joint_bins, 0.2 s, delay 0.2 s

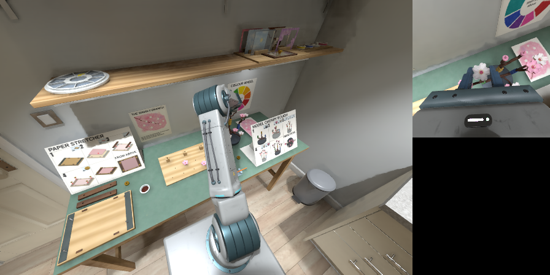R joints 6 46 -39 85 -101 -35 -72, 702 -335 273, 64 -16 -75, -25 -97 -1, 37. Torso joints 596. Camera -1 116 812, 66 -29 -69, -41 -91 0

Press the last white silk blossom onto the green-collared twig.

128 129 129 128 129 128 127 63 128
